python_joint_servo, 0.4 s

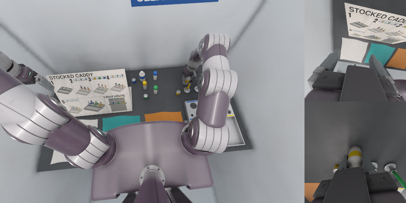R joints 15 60 21 69 1 30 -30, 509 -306 50, 0 0 -100, 25 -97 -1, 41. L joints 45 28 -10 111 0 52 -45, 337 463 342, 0 0 -100, 0 -100 0, 94. Torso joints 800. Base. Head -6 66. Camera 2 -5 852, 40 -4 -91, -10 -100 0
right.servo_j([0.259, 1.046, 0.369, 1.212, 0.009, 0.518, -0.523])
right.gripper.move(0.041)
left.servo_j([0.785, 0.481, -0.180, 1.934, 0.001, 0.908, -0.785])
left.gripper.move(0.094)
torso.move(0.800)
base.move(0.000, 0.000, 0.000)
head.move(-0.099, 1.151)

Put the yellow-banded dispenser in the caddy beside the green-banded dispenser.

right.servo_j([0.259, 0.943, 0.368, 1.279, 0.008, 0.555, -0.522])
right.gripper.move(0.028)
left.servo_j([0.786, 0.480, -0.180, 1.935, 0.001, 0.907, -0.786])
